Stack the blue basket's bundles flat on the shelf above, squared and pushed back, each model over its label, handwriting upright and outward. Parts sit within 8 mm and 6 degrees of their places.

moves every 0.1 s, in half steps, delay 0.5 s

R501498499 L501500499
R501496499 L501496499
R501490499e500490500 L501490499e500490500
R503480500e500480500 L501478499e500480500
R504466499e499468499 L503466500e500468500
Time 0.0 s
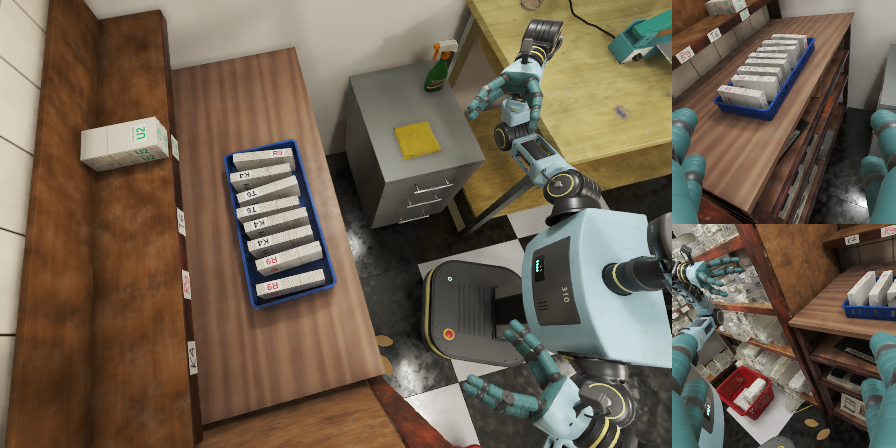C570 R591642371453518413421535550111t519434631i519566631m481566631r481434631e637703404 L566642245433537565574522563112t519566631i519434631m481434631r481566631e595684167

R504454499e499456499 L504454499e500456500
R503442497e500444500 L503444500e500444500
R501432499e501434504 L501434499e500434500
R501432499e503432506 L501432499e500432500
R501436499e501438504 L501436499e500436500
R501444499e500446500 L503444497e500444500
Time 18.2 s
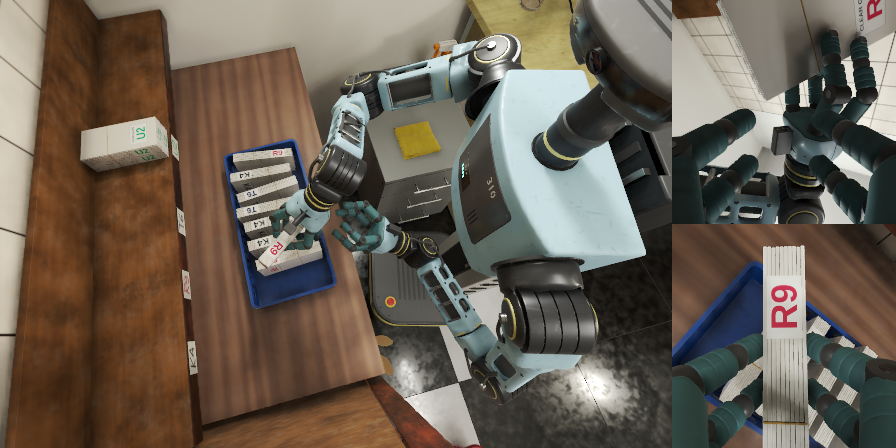C570 R473655309450582471417465544020t519482630i519519631m481519631r481482631e514642396 L502658316415454524486475404038t519528631i519473631m481473631r481527631e584680236

R525420627543382531500 L491474561482514516500
R522428611539396527500 L483472555487512512500
R518440590532414522500 L476470544491508508500
R514460558521442513500 L476474530
R507476531512466508500 L482482519497502503500
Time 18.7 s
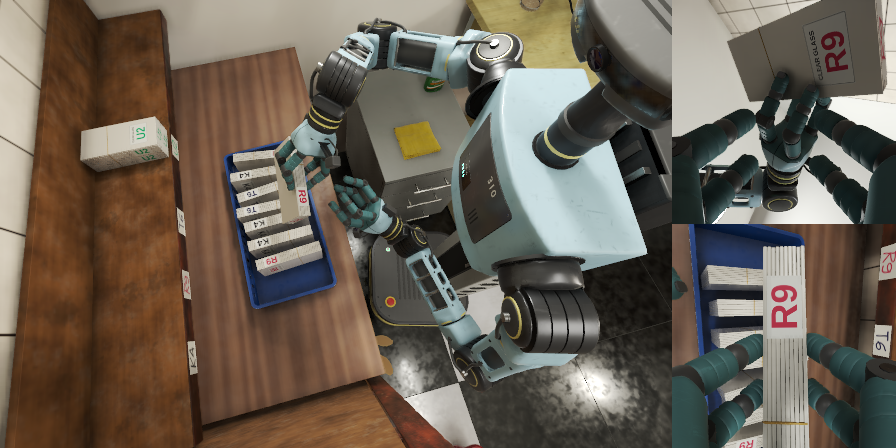C570 R478640335461583460426446460020t519482630i519519631m481519631r481482631e524632421 L501654330424447538482462410038t519528631i519473631m481473631r481527631e576682241

hold
hold
L500496497
hold
hold
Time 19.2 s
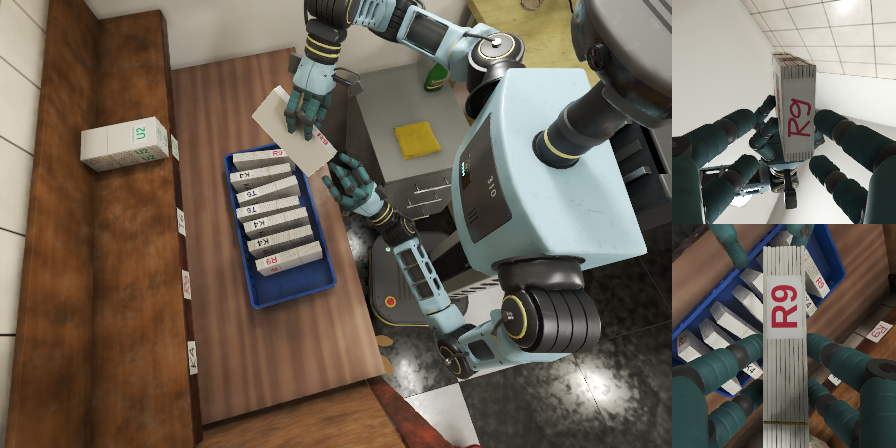C570 R482628354473587458475452416020t519482630i519519631m481519631r481482631e530626428 L497648340430445546479453414038t519528631i519473631m481473631r481527631e569683246

hold
hold
L503500497
R503498494 L503500494
Rt500521491i500465480m500465480
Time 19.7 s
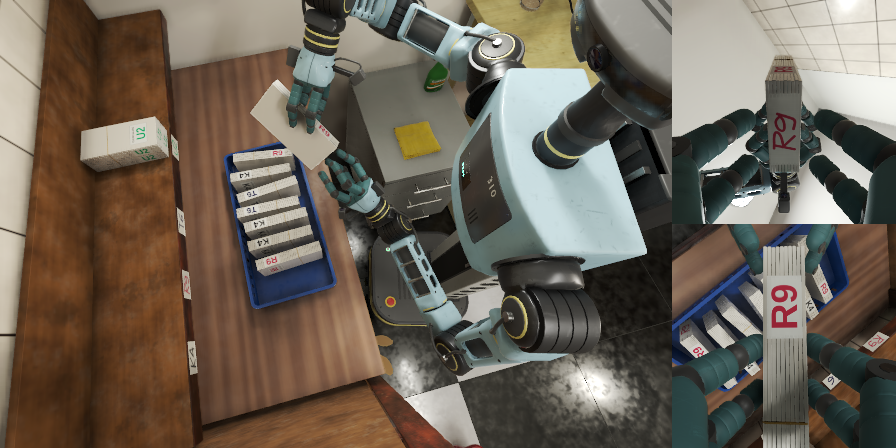C570 R482628355474587459478453414020t519482630i519519631m481519631r481482631e530625428 L496647341431445547479453414038t519528631i519473631m481473631r481527631e568683247

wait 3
L496492504501500499500
L488486508500500497500t500495500i500505500m500505500r500495500
L477474519502502496500
L469468523t500495500i500505500m500505500r500495500
L472472520t500495500i500505500m500505500r500495500
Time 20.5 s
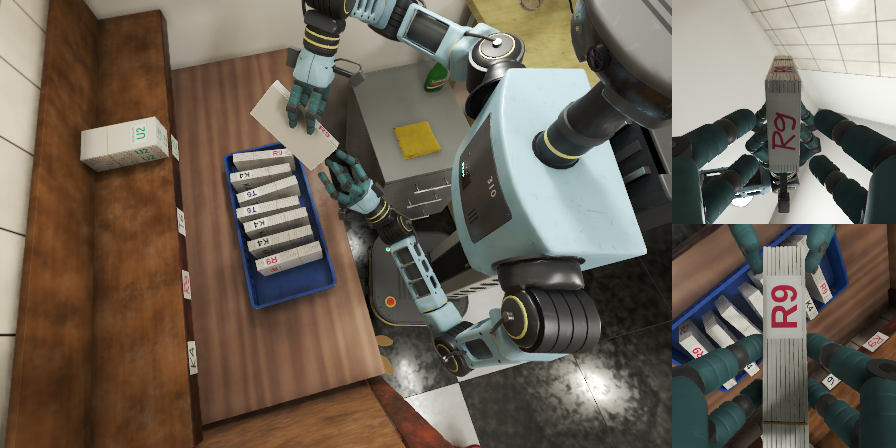C570 R482628355474587459478453414020t519482630i519519631m481519631r481482631e530625428 L496648340431445547479453414038t519528631i519473631m481473631r481527631e568683246

R503496497 L483480511t500495500i500505500m500505500r500495500
L493490504t500495500i500505500m500505500r500495500
R504496496t500516493i500472486m500473486r500526487 L500490500t500495499i500507498m500507498r500493498
R506496495t500506498i500490497m500490497r500509497 L500492500t500486494i500521491m500521491r500479491
R504496496t500499500i500501500m500501500r500499500 L500492500t500478489i500533482m500533482r500467482
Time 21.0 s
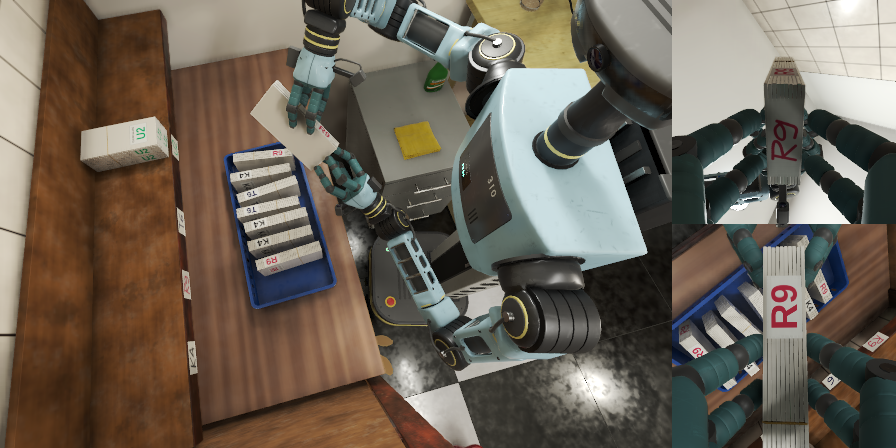C570 R482628355474587459478453414020t519482630i519519631m481519631r481482631e530625428 L492644343430446547478454414028t519522631i519478631m481478631r481522631e566683252

R504496496t500497500i500503500m500503500r500497500 L500492500t500477488i500535480m500535480r500465480
R506494497t500496500i500505500m500505500r500495500 L500492500t500478489m500534481r500466481
R511486500t500495500i500505500m500505500r500494500 L501492499t500478490
R518472505
R532448517m500502500 L503494497
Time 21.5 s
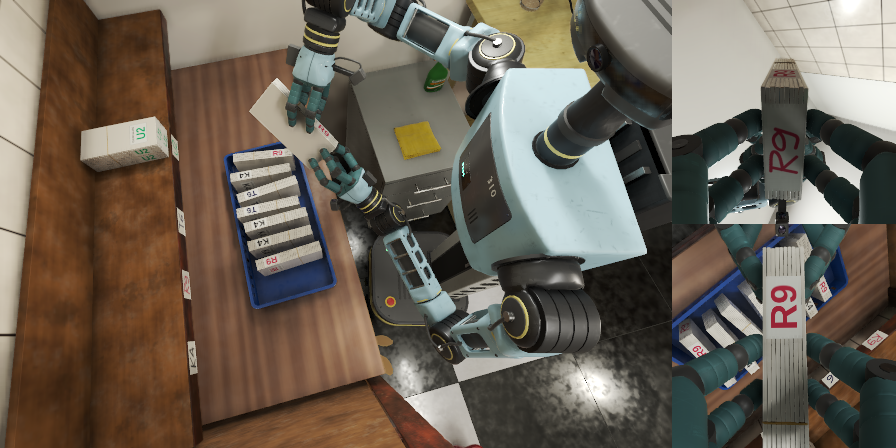C570 R482627355474587459478453414022t519481630i519519631m481519631r481481631e530625428 L490642345430446547477454414021t519518631i519481631m481481631r481519631e566684253

R542432521500502500500t500499501r500499500e511462515 L502496496501500499500
R535446520497514497500e518460519 L492498488509500497500
R515480510496530493500e516470515 L481500477519500494500
R485532498492558483500 L454502450540502487500e473496495
R457576486488584476500 L425504425563504480500e463494496
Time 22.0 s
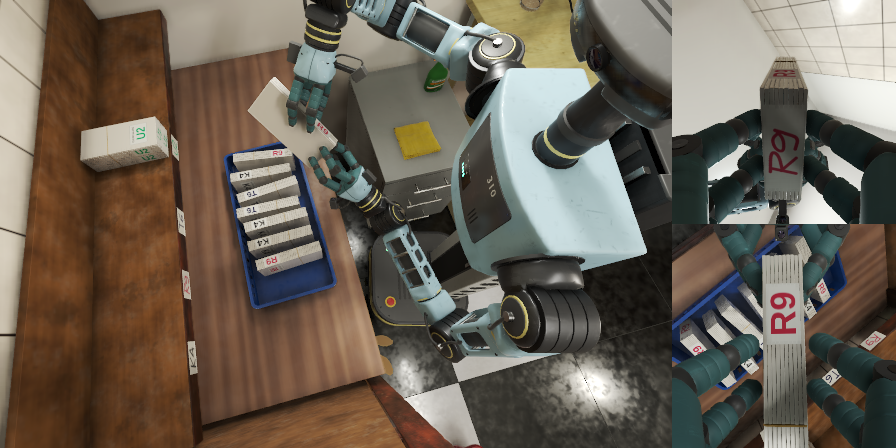C570 R483624356474587459478453414034t519475630i519525631m481525631r481475631e530623428 L490641345430447547477454414020t519518630i519481631m481481631r481518631e566684253

R440608479485606470500 L400506402582504473500
R430620475484618468500 L388506389593504471500
R427626475484624468500 L382506383599504468500
R427628475484626468500 L383506380602504468500
R426628476484626468500e458536449 L381504378603506467500
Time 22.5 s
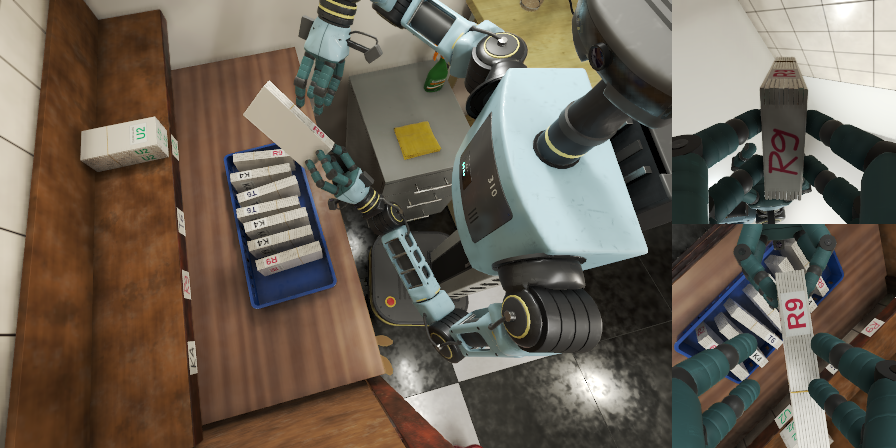C570 R486619359471588462460452422035t519474631i519526631m481526631r481474631e532620430 L486641340428444541475466409020t519518630i519481631m481482631r481518631e563683253

R426630476484626468500e456542438 L381504378603506467500
R426630476484626468500e456540432 L378504378602506465500
R426630476484626468500e456548421 L378504378603506464500
R426628476484626468500e458546414 L380506380603506464500
R427626478485624470500 L384508381602504465500
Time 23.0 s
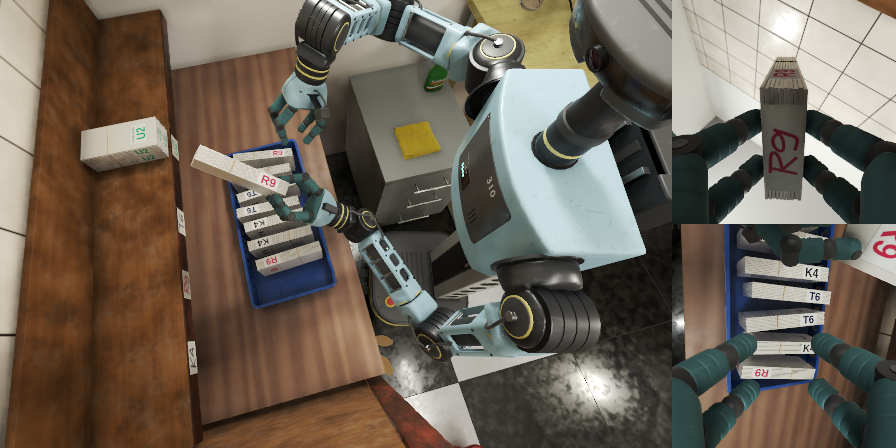C570 R472643354467592478409463483035t519475631i519526631m481526631r481474631e525627423 L463643318417445507471531410020t519518630i519481631m481481631r481518630e556682255

R436612481487610474500 L392524396594504469500
R450592484491590478500 L405536413582504473500
R468560489493560487500 L430542442559504481500
R483534494496534493500 L456538467536502489500
L479524487
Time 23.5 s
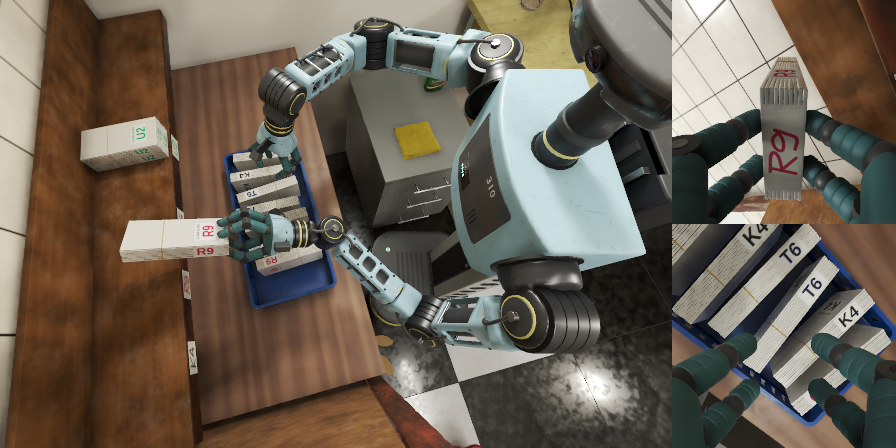C570 R456669350478597492424488563035t519475631i519526631m481526631r481474631e517635408 L438644293406471480483587454020t519518630i519481631m481481631r481518630e550680263

L493512496
hold
hold
hold
hold
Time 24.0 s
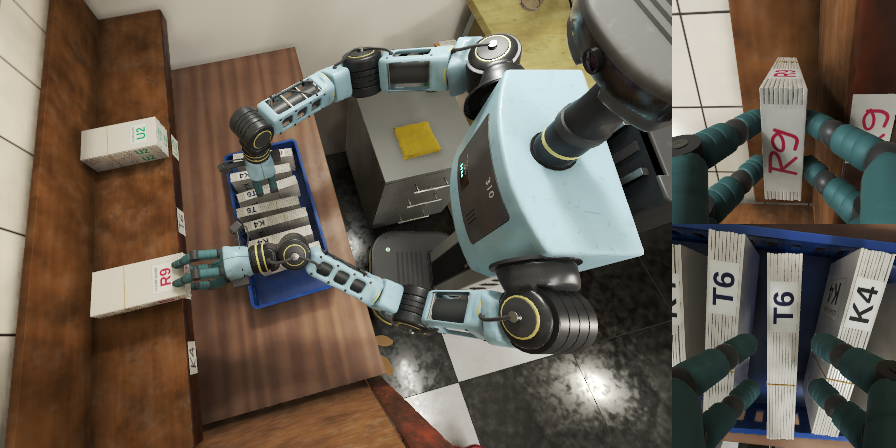C570 R448684348488599496463500593035t519475631i519526631m481526631r481474631e514639398 L422652279403495474496600498020t519518630i519481631m481481631r481518630e543677267

hold
hold
L503496500
R503498500
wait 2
R507498502 L503504500
R511500503 L503512500500500500500
R517508503499500501500 L504524499501500499500t500479491m500535480
R518520505 L504530499500500497500t500484494i500527487m500527487r500474488
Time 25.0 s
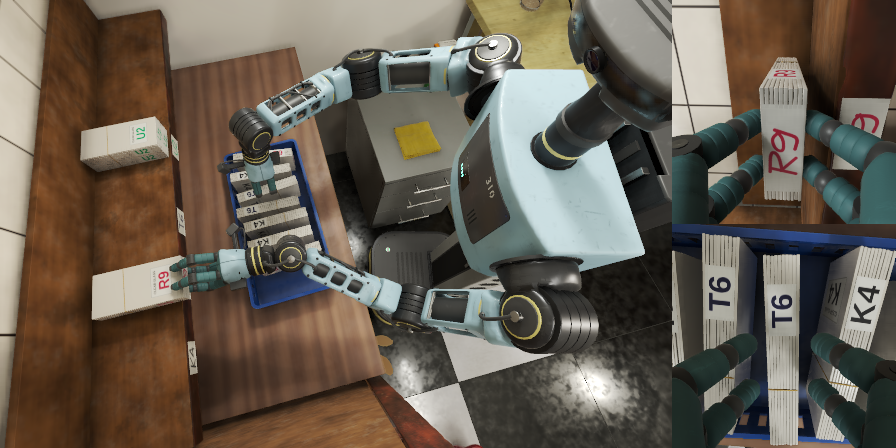C570 R447684348488599495464500593035t519475631i519526631m481526631r481474631e514639398 L421653279403496474497600499020t519518630i519481631m481481631r481518630e543677267

R514536503 L504524499t500494498i500510497m500510497r500491497
R508548503 L504514499t500501500i500499500m500499500r500501500
R504542499 Lt500503500i500497500m500497500r500503500
R504530499t500506500i500495500m500495500r500505500 L507502499t500505500i500495500m500495500r500505500
L518500502t500507500i500493500m500493500r500507500
Rt500506500i500495500m500495500r500505500 L531498507501500499500i500495500m500495500r500507500
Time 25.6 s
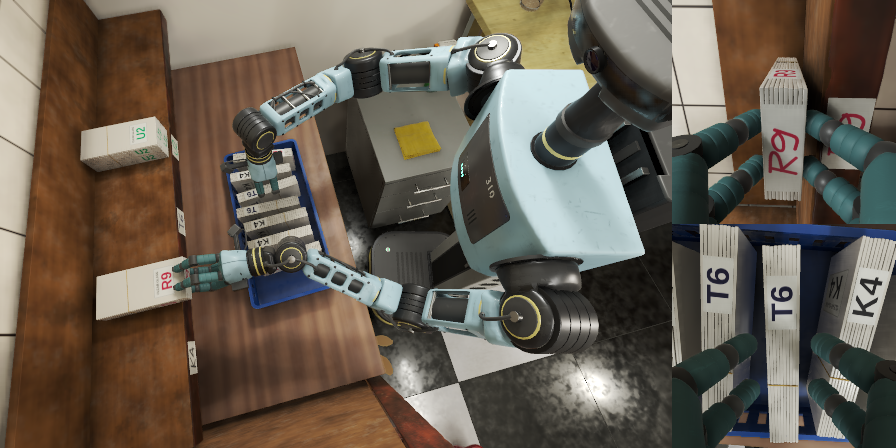C570 R450686348487599495464500593035t519475631i519526631m481526631r481474631e516641400 L421657279403498474498600499021t519518630i519481631m481481631r481518631e544677267

Rt500506500i500495500m500495500r500505500 L538492508t500503501r500504500
Rt500501500i500494500m500495500r500505500 L535482508r500501500
Rt500502499i500498499m500499499r500501500 L522468506501500499500
Rt500511496i500485495m500486495r500513496 L510456505
R500496500t500520491i500473487m500473487r500526488 L497460500501500499500
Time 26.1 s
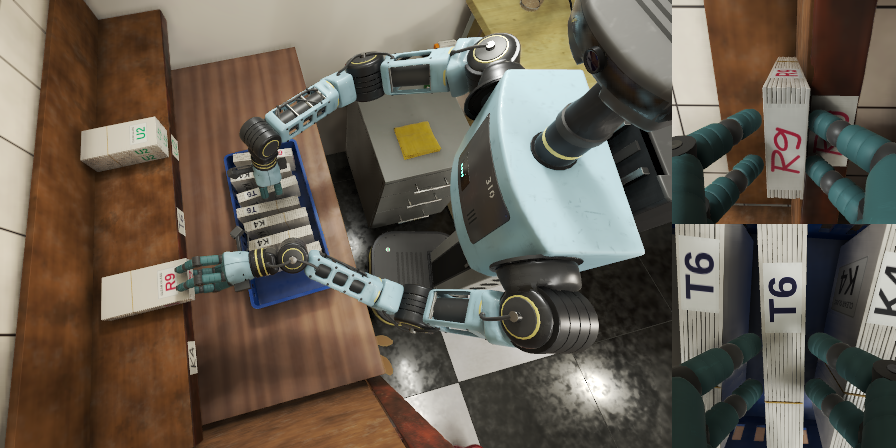C570 R450693348487599495464500593026t519479631i519522631m481522631r481478631e517644400 L422658279403498474498600499034t519525630i519475631m481475631r481525631e546678267

R501488499t500526487i500464480m500464480r500535480 L486474497
R501460499t500524488r500534481 L471488492
R501426499i500464480e487466504 L459494489
R501392499t500523489 L457496486
R501374499501496501500 L461498487
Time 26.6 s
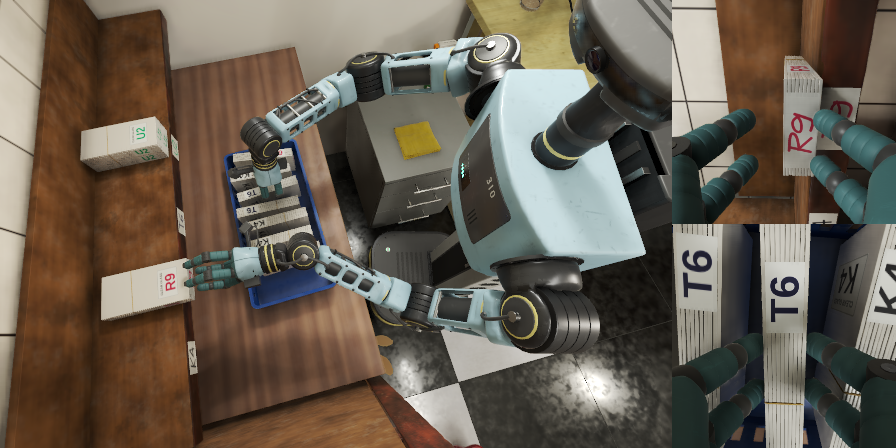C570 R450693349487599495464500593022t519482631i519520631m481519631r481481631e517644400 L427654281403499475499600500038t519527631i519473631m481473631r481527631e548679268

R497386503506486500500 L475498491
R490408507513470502500 L490498495
R480432513524444502500 L518494502
R470446520531420504500 L545492513497500500500
R464450526538402506500 L574490535486502502500
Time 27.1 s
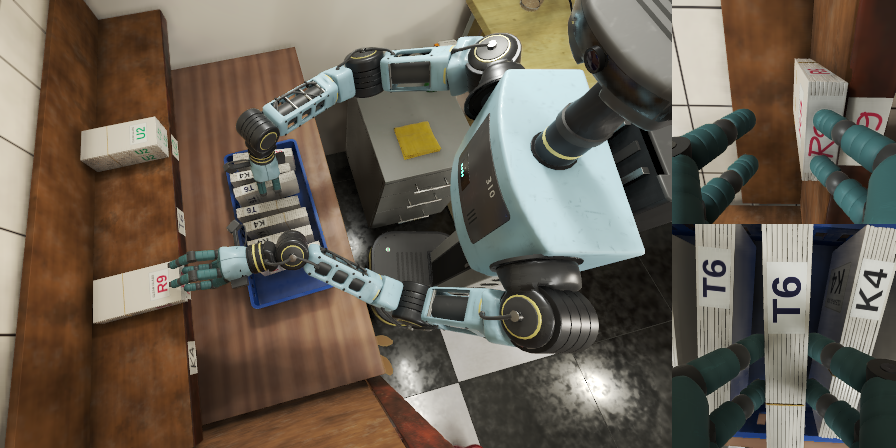C570 R450682349487599495464500593020t519483630i519520631m481519631r481482630e514638401 L420651279403500474499600500038t519527631i519473631m481473631r481527631e542675268

R464448526541392506500 L590492558470504506500
R467444526544388506500 L590498591444508511500
R469442523544388506500e493448496 L584506619420512514500
R472440520544388506500 L577512639403516519500
R475436518544388506500 L574516650392516522500
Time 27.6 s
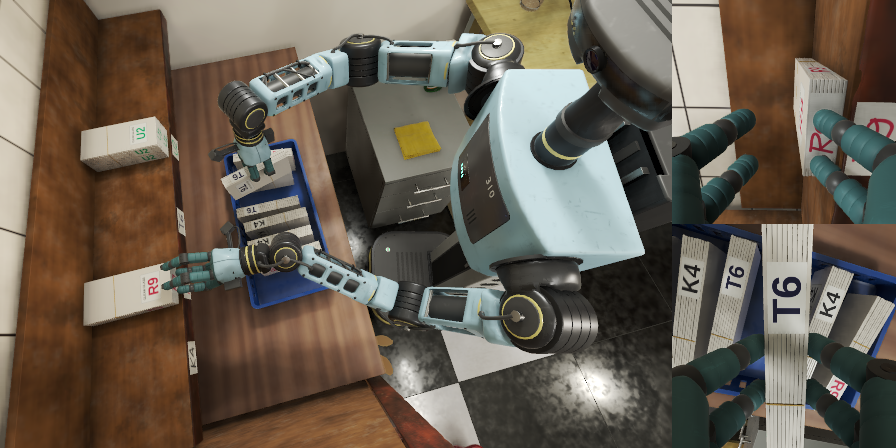C570 R446665351486599503437489576020t519483630i519520631m481519631r481482630e511628398 L421651279403500475500600500038t519527631i519473631m481473631r481527631e544677269

R481432515544388506500 L574516653389518522500
R487428512545388507500 L574516653387518523500
R491426508544388506500 L574514653387518523500
R494424505544388506500e516460535 L573514651387518523500
R496426504541394506500 L566512647393518520500
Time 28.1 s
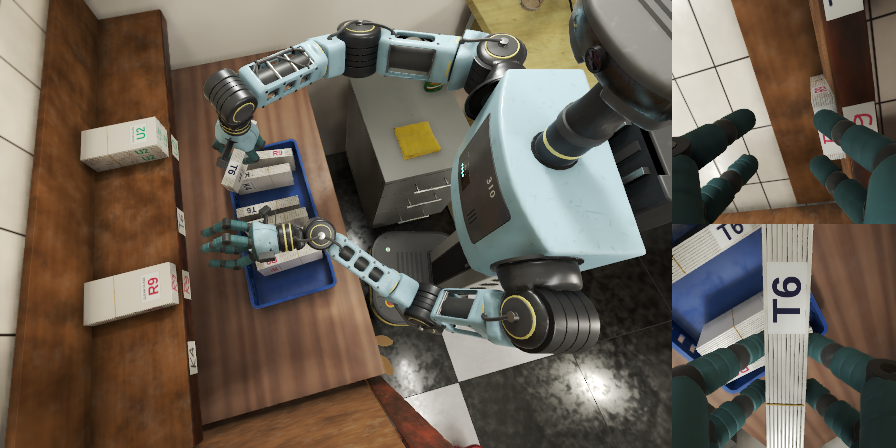C570 R439655356473595516404472506020t519483630i519520631m481519631r481482630e509619397 L437651300403483485491590457038t519527631i519473631m481473631r481527631e553681266

R498432504538404506500 L555508635403516519500e487496518
R501446501528428504500 L527502609426512514500e476492525
R500464500518452502500 L502496578450510511500e471488527
R501480499510474502500 L487492548473506506500e472486523
L485494522
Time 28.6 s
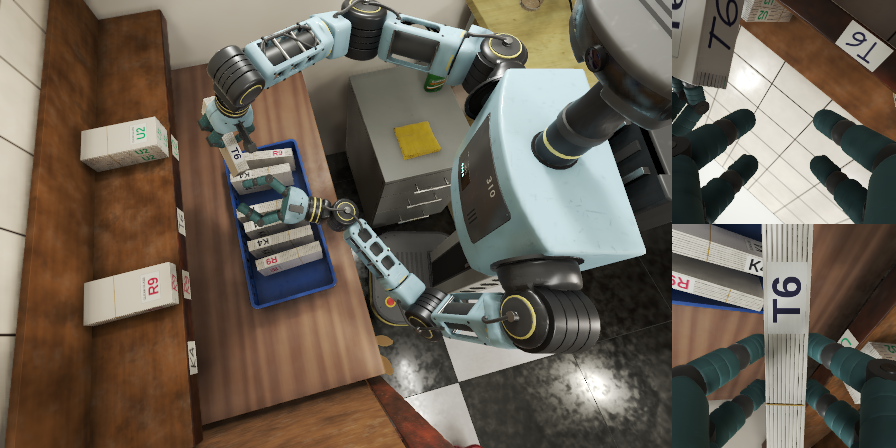C570 R435640358456588516431478431020t519483630i519520631m481519631r481482630e512611403 L451654331406469515474534409038t519527631i519473631m481473631r481527631e553681265

hold
L499496501
hold
hold
hold
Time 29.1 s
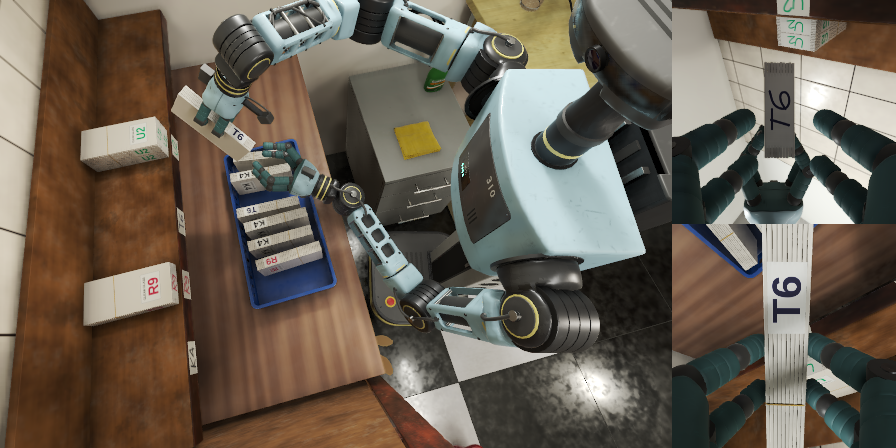C570 R435632359448585510466490406020t519483630i519520631m481519631r481482630e514608407 L454654349410472534467492406038t519527631i519473631m481473631r481527631e549679270

hold
hold
R502498496 L502498496
hold
Rt500522490i500464479
R503498497
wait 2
L491496503500502500500
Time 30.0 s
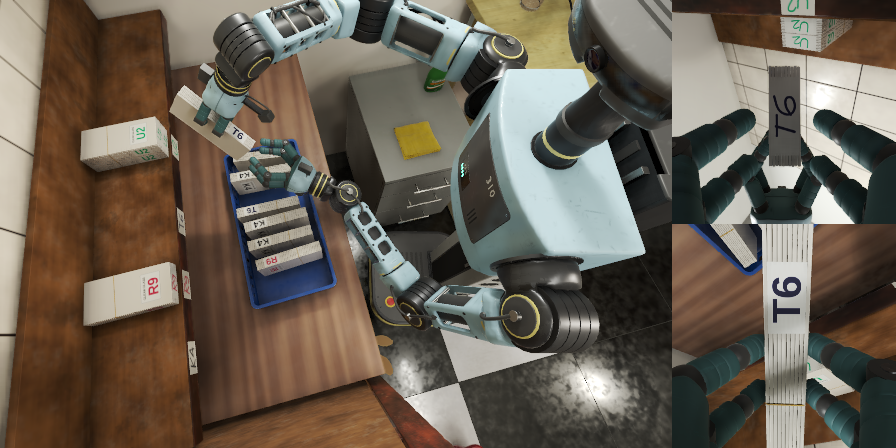C570 R435632359448585510467490406020t519483630i519520631m481519631r481482630e513608407 L453654350410473534467491406038t519527631i519473631m481473631r481527631e548678270

L477492505t500494500i500505500m500505500r500495500
L456486514501504499500
L444482519501504499500t500494500i500505500m500505500
L453482517t500494500i500505500m500505500r500495500
L470486509t500494500i500505500m500505500
R503494497 L489490502t500499500i500501500m500501500r500496500
Rt500517494i500471486m500472487r500526488 Lr500496500
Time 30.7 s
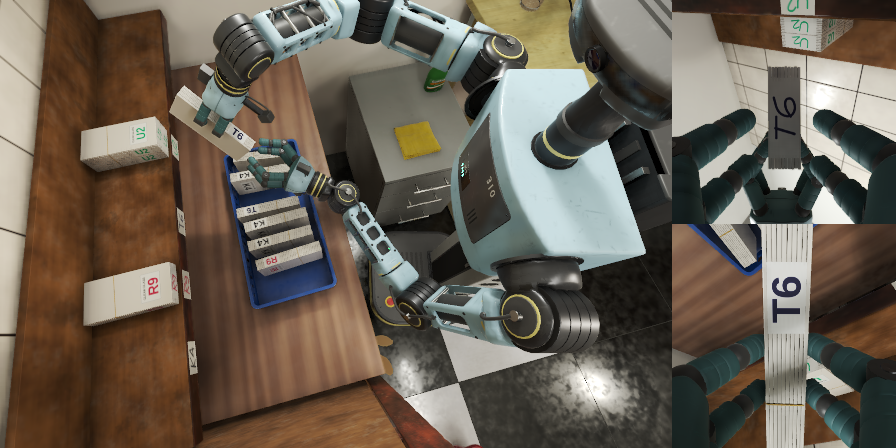C570 R435632359448585510467491406020t519483630i519519631m481519631r481482630e513608406 L451653351410473535466491406033t519524631i519475631m481475631r481525631e546677271

R507496496t500506498i500490497m500490497r500509497 L499490499t500498499i500501499r500500501
R507496496t500499500i500501500m500501500r500499500 L499490499t500489496i500515495m500515495r500488496
R506496497t500497500i500503500m500503500r500497500 L500490500t500480492i500528488m500529488r500475488
R507494496t500495500i500505500m500505500r500495500 L500488500t500475488i500537480m500537480r500466480
R512484495t500494500i500505499m500505500r500494500 Lr500467481
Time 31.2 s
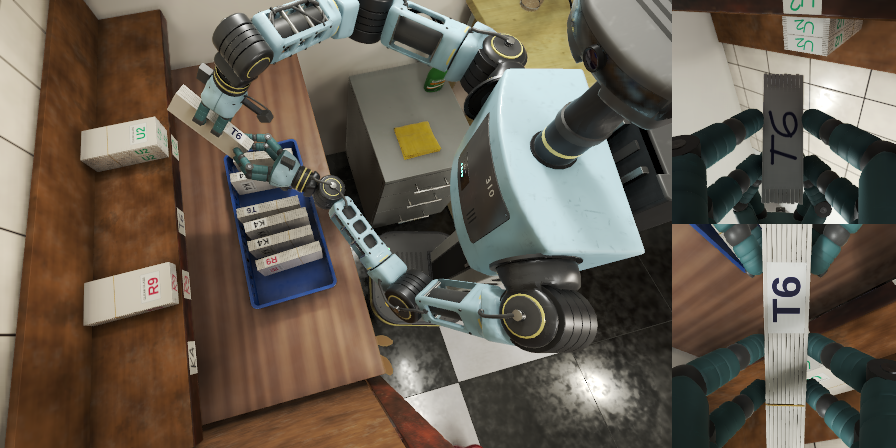C570 R434631359447584510467490406020t519483630i519520631m481519631r481482630e513608406 L444651353411473536464492407024t519519632i519479631m481479631r481520631e541674274

R520470492m500504500 L503492497m500535481
R537446487i500501500m500501500
R551430485499502499500 L503496494
R547446489492514500500 L498496489509502497500
R531482495482532498500 L488496478520502492500
